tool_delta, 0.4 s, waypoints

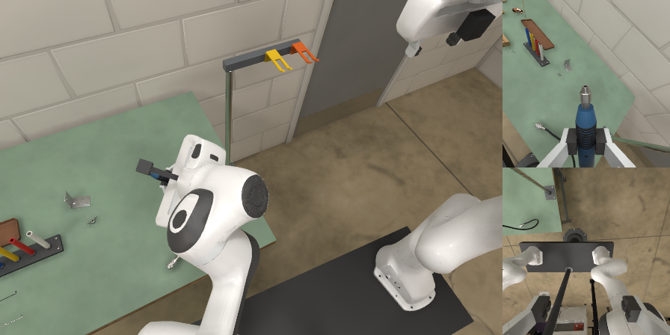R 350 350 486, 0 100 0, 92 0 40, 80. L -139 643 357, -64 62 44, 26 -36 89, 18. Camera 1070, 6 85 52, 100 -7 0

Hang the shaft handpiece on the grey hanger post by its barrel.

R500500500 L527588396469526530482
